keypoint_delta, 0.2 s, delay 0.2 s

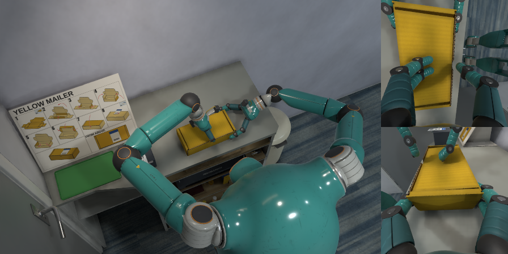R 96 1451 793, -84 40 -36, -40 -1 92, 105, tips 0 -61 146, 12 61 147, -12 61 147. L 26 1406 728, 30 95 -3, 38 -15 -91, 43, tips 0 31 145, 12 -30 147, -12 -28 145. Base. Camera 2332, -3 88 47, 100 4 0

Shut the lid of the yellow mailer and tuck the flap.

R500500500494500514506500486t500527501i500475502m500477501 L500500500502499496498500504t500501500i500499500m500496503 B500500500
